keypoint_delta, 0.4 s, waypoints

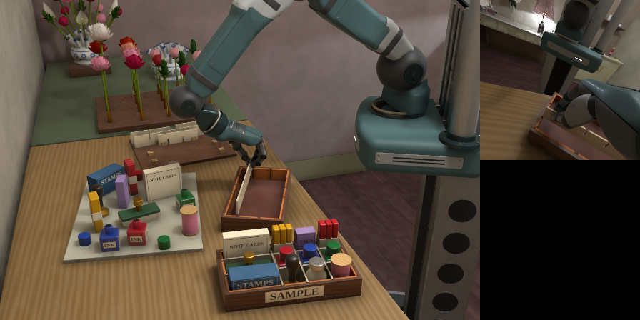R 13 564 1157, 13 94 33, 99 -9 -14, 0, tips 15 42 124, 20 53 125, 5 53 125. Base. Camera 637, -1 44 90, 100 2 0

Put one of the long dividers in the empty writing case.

R500509501501500501501500501t504538478i498474485m500483489 B500500500
